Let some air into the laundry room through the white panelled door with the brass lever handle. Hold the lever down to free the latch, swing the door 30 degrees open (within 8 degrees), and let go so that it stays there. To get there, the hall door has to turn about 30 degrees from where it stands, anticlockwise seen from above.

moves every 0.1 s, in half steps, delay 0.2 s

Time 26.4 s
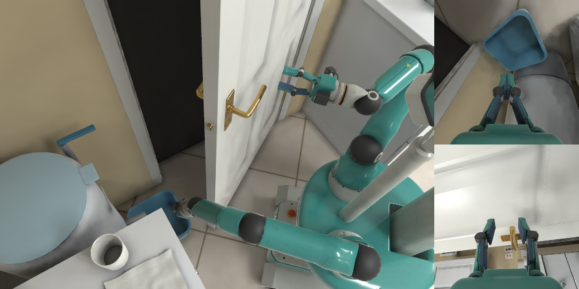C561 R547689410405497532492599485046e658696437 L458851367460588523484518403000e527753321

done
